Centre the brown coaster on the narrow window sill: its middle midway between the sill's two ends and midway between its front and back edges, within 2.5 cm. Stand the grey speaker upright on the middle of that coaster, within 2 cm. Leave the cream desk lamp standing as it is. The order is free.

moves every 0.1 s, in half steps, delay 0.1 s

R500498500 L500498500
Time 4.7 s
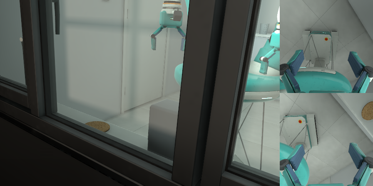C517 R526523475500600500401500486096e543434537 L616536453500600500401500486096e658447503

R489508497500504500500
R470526492499510498500
R450544488499516498500
R435558484499520498500
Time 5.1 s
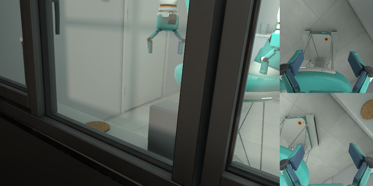C517 R521527474501600500400501491096e542434534 L616536453500600500401500486096e658447503

R428566482499524496500
R425568481499526496500
R423568482499526498500
R425568481498524499500
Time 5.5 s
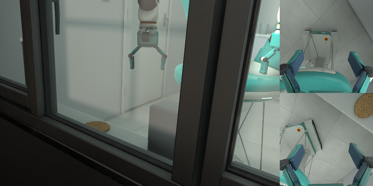C517 R503544469504600499401505512096e530443519 L616536452500600500401500486096e658447503

R425568481498524499500
R425568481499524498500
R425568479499526498500
R425568479498526499500
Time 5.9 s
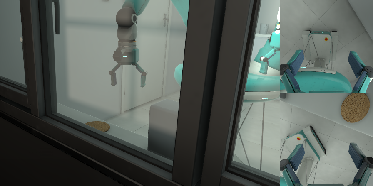C517 R487560465507600498405507530096e518456509 L616536452500600500401500486096e658447503

R425566481498524499500
R425566481498524499500
R427568480498526499500
R430568482499526498500
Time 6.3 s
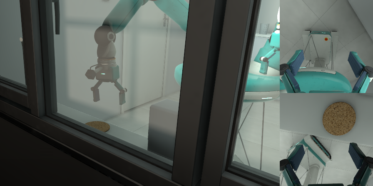C517 R473573461508600496411509545096e510468504 L616536452500600500401500486096e658447503

R443562486499520498500
R464554490498512501500
R479544494499506502500
R488538495
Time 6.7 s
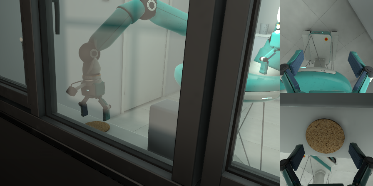C517 R462588458509599495418510556096e502489499 L616536452500600500401500486096e658447503

R493526498
R498510499
hold
hold
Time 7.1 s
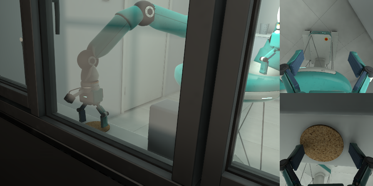C517 R461591458508599494418510556096e502492499 L616536452500600500401500486096e658447503

hold
hold
hold
R501496502
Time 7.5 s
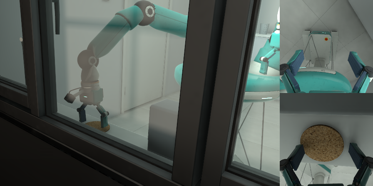C517 R461591458508599494418510556096e502492499 L616536452500600500401500486096e658447503

hold
hold
hold
R504502499
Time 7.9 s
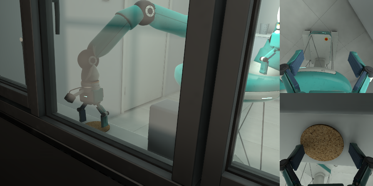C517 R461591458508599494418510556096e502492499 L616536452500600500401500486096e658447503

R513508494
R531506480
R548500466
R564498455
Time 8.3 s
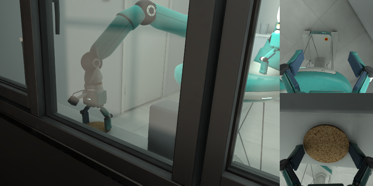C517 R468593454508599494418510556096e504490496 L616536452500600500401500486096e658447503

R576498447
R581496444
R578496447
R564498457499502498500
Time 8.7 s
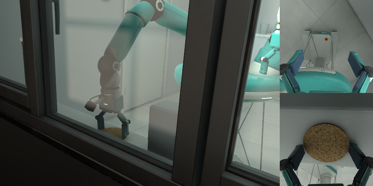C517 R485592442508600494418510556096e510486489 L616536452500600500401500486096e658447503

R547498469
R526498484
hold
hold
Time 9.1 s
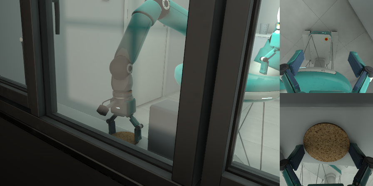C517 R491593437508599494418510557096e513486487 L616536452500600500401500486096e658447503

hold
R502472501500494500500
R509444503501486502500
R526424503499468502500
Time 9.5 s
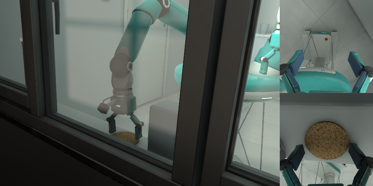C517 R492587438508600495416510553096e514481488 L616536452500600500401500486096e658447503

R544420501499450502500
R552418499499442504500
R554418500499440504500
R552420499501440504500
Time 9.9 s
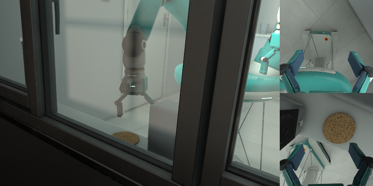C517 R503570438507600497401507514096e521467491 L616536452500600500401500486096e658447503

R551424495501440504500
R550432487501442504500
R546440480499442504500
R544450466499442502500
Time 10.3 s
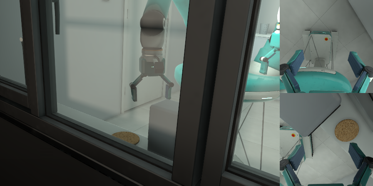C517 R513555435504600499405503469096e529458494 L616536452500600500401500486096e658447503

R540462454501442502500
R538476440501440504500
R535486431499444504500
R526494435499456502500
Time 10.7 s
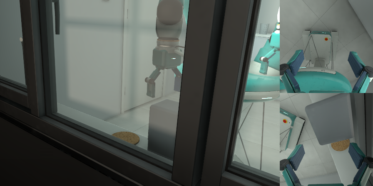C517 R522549422501600501427501431096e534461486 L616536452500600500401500486096e658447503

R516500451499468502500
R506502473499482502500
hold
hold
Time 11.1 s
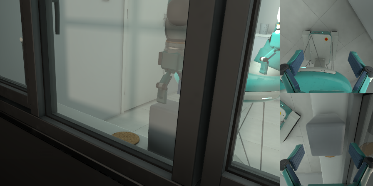C517 R524550415500600501439500421096e536465481 L616536452500600500401500486096e658447503

hold
hold
R502506499
R502516499
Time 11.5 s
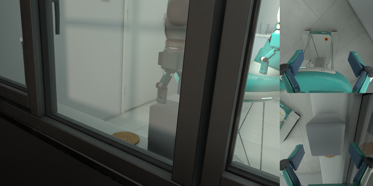C517 R524550415500600500439500421096e536465481 L616536452500600500401500486096e658447503

R502526499
R500532500
R501534502
R501534502
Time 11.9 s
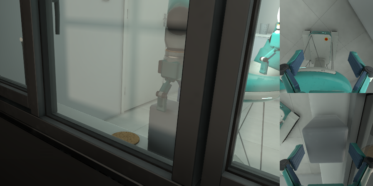C517 R524556415500600500439500421096e536467480 L616536452500600500401500486096e658447503

R500530500
R500522500
R501510502
hold
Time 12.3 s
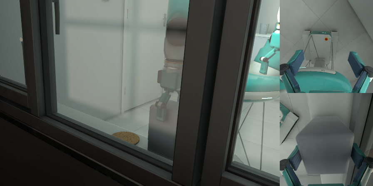C517 R524563415500600500439500421096e535470478 L616536452500600500401500486096e658447503

hold
R500496500500500500479
R500498500
hold
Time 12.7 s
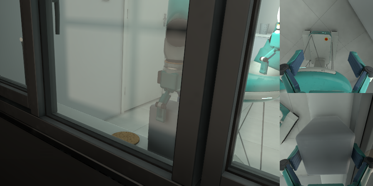C517 R524563415500600500439500421091e535470478 L616536452500600500401500486096e658447503

hold
hold
hold
R499496502
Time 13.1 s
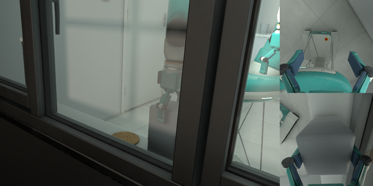C517 R524563415500600500439500421087e535471478 L616536452500600500401500486096e658447503

R499486502
R500476500
R500468500
R500468500
